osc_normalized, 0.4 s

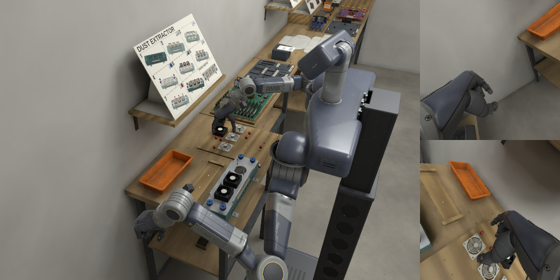R 491 -219 107, -8 5 -100, 89 46 -5, 54, tips 15 0 125, 15 94 125, 6 44 74, -10 40 66, -21 39 59. L 418 464 153, -1 0 -100, -100 1 1, 11, tips 15 -29 125, 15 -65 126, 7 -44 74, -10 -40 66, -21 -39 60. Base. Camera -69 1030 1064, 36 -72 -59, -90 -45 -1

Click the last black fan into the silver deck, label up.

[0.253, -0.398, -0.104, -0.055, -0.051, -0.457, -0.13, 0.000, 0.000, 0.000, 0.000, 0.000, 0.000, 0.000, 0.000, 0.000, 0.000, 0.000, 0.000, 0.000, 0.000, 0.000, 0.000, -0.002, 0.001, 0.000, 0.000, 0.000, 0.79, 0.000, 0.000, 0.000, 0.000, 0.000, 0.000, 0.000, 0.000, 0.000, 0.000, 0.000, 0.000, 0.000, 0.000, 0.000, 0.000, 0.000, 0.000]
